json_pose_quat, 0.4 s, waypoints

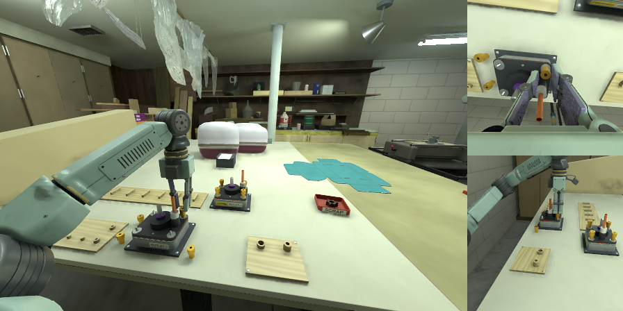R 697 -43 99, 0 0 -100, -42 -91 0, 23. Base. Camera 243 -35 376, 89 -36 -28, -37 -93 0
{"arm": {"position": [0.697, -0.043, 0.099], "rotation": [0.001, 0.977, -0.214, 0.000], "gripper": 0.023}, "base": [0.000, 0.000, 0.000]}

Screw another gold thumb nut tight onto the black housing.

{"arm": {"position": [0.711, -0.024, 0.120], "rotation": [0.001, 0.988, -0.153, 0.000], "gripper": 0.028}}
